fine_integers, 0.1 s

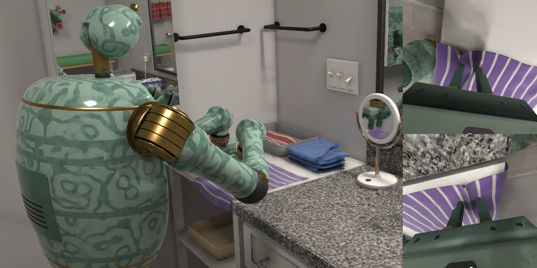R 530 10 876, 7 31 -95, -98 21 0, 30. L 564 156 875, 3 13 -99, 98 -21 0, 28. Base. Camera -544 -1085 1508, 62 74 -28, 75 -66 -7
52963,1028,87581,-18050,22342,2956,3039,56397,15638,87452,-23733,-19239,-1638,2769,0,0,0

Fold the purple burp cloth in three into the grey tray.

52961,1034,87334,-18060,22363,2962,3035,56380,15653,87298,-23732,-19229,-1632,2759,-5,-1,1
